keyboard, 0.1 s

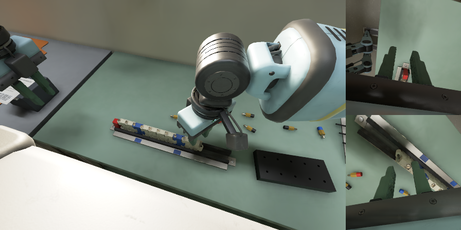R 66 342 178, -1 100 0, -82 -1 -58, 30. L -326 277 259, 0 100 0, 30 0 95, 26. Base. Head 17 54. Camera 433, 0 81 58, 100 0 0

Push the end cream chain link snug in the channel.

R> d1 q9 j1
